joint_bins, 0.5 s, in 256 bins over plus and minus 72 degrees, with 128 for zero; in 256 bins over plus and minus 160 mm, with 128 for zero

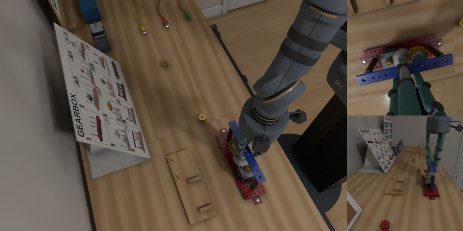R joints 62 -93 33 123 -8 28 -6, 404 15 126, 0 -1 -100, 51 -86 1, 33. Torso joints 822. Base. Camera 666 251 868, -12 -48 -87, -95 32 -5

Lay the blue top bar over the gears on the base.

131 125 136 126 130 121 130 0 130 128 128 128
